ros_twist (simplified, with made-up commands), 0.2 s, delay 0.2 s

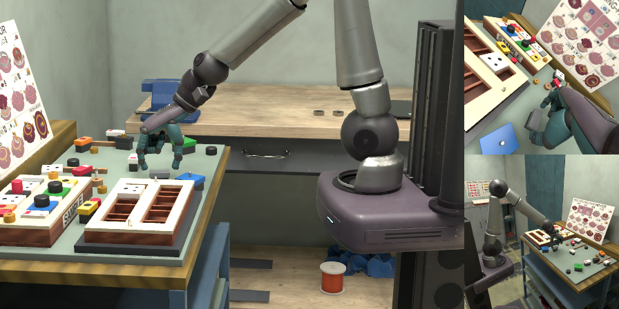R 478 -149 63, 0 0 -100, 100 -3 0, 33, tips 15 14 124, 15 79 125, 6 43 74, -10 41 66, -21 39 59. Base. Camera 509 1387 547, -12 -95 -29, -99 12 0

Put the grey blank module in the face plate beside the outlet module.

twist: {linear: {x: 0.000, y: 0.000, z: -0.005}, angular: {x: 0.00, y: 0.00, z: 0.00}}
gripper: {position: 0.023}
thumb: {thumb_x: 0.000, thumb_y: 0.005, thumb_z: 0.000}
index: {index_x: 0.000, index_y: -0.011, index_z: 0.000}
middle: {middle_x: 0.000, middle_y: 0.000, middle_z: 0.000}
ring: {ring_x: 0.000, ring_y: 0.000, ring_z: 0.000}
little: {little_x: 0.000, little_y: 0.000, little_z: 0.000}
cmd_vel: {linear: {x: 0.000, y: 0.000}, angular: {z: 0.00}}
